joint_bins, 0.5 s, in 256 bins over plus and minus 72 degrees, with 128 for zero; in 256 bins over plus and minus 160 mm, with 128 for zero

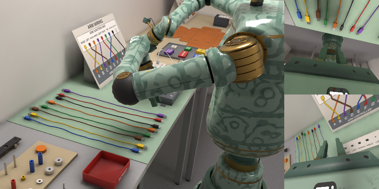R joints 109 45 -118 122 59 -76 -49, 549 -195 209, 71 0 -70, -17 -97 -17, 27. L joints 74 20 -80 101 137 -125 -55, 345 45 136, -42 0 -91, -1 -100 0, 27. Torso joints 326. Base. Camera 20 1123 729, 30 -84 -45, -93 -37 7

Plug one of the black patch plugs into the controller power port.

113 137 146 124 128 127 206 62 118 102 123 68 146 116 100 55 128 128 128 128
